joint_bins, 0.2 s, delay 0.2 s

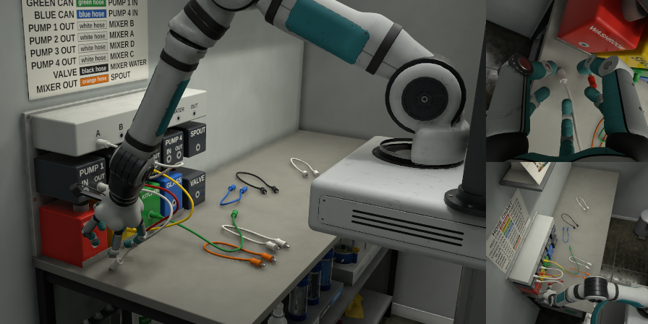R joints -11 56 98 89 -21 37, 697 36 100, 47 -27 -84, -50 -87 0, 56, tips 0 -36 147, 34 -11 147, 21 29 146, -21 29 146, -34 -11 146. Torso joints 878. Base. Camera -108 931 641, 45 -84 -29, -88 -48 3

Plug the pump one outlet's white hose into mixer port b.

128 129 127 132 129 125 91 128 128 128 128 128 128 128 128 128 128 128 128 128 128 128 128 128 128 128
